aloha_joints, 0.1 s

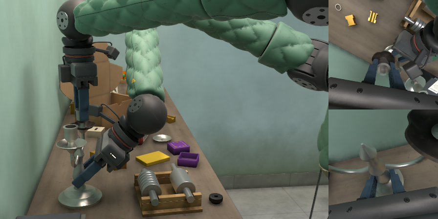R joints -57 142 42 118 51 -68 115, 810 -257 51, 65 -30 -70, -42 -91 1, 30. L joints 115 -7 -109 69 -59 80 64, 781 -310 182, 0 0 -100, 8 100 0, 26. Torso joints 507. Base. Camera 1060 518 436, -50 -82 -27, -86 51 2
[2.001, -0.119, -1.906, 1.202, -1.031, 1.389, 1.120, 0.23, -0.999, 2.474, 0.737, 2.061, 0.898, -1.181, 2.009, 0.27, 0.507, 0.000, 0.000, 0.000]

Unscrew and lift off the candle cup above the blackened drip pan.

[2.037, -0.133, -1.962, 1.201, -0.968, 1.354, 1.584, 0.20, -0.999, 2.473, 0.738, 2.062, 0.896, -1.181, 2.012, 0.22, 0.507, 0.000, 0.000, 0.000]
